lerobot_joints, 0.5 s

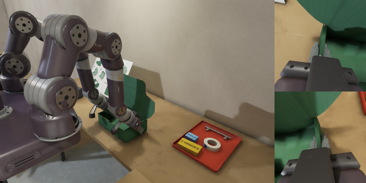R joints -14 26 71 80 19 -33 -4, 461 -126 837, 60 -3 -80, -2 -100 2, 13. L joints -17 23 81 67 18 -27 -3, 464 100 825, 59 -3 -81, -3 -100 2, 15. Torso joints 769. Base. Camera -84 -652 1396, 64 65 -41, 72 -70 2
{"right_j1.pos": -14.3, "right_j2.pos": 25.6, "right_j3.pos": 70.6, "right_j4.pos": 79.9, "right_j5.pos": 18.5, "right_j6.pos": -33.1, "right_j7.pos": -3.9, "right_grip.pos": 14, "left_j1.pos": -16.9, "left_j2.pos": 22.9, "left_j3.pos": 80.7, "left_j4.pos": 67.4, "left_j5.pos": 17.9, "left_j6.pos": -27.5, "left_j7.pos": -3.0, "left_grip.pos": 16, "t1.pos": 768.6, "forward.pos": 0.0, "left.pos": 0.0, "turn_left.pos": 0.0}

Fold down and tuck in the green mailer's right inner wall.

{"right_j1.pos": -13.6, "right_j2.pos": 27.8, "right_j3.pos": 71.4, "right_j4.pos": 77.7, "right_j5.pos": 16.2, "right_j6.pos": -34.7, "right_j7.pos": -2.2, "right_grip.pos": 10, "left_j1.pos": -16.9, "left_j2.pos": 24.8, "left_j3.pos": 81.7, "left_j4.pos": 65.7, "left_j5.pos": 17.3, "left_j6.pos": -30.2, "left_j7.pos": -2.4, "left_grip.pos": 16, "t1.pos": 768.1, "forward.pos": 0.1, "left.pos": -0.2, "turn_left.pos": 0.0}
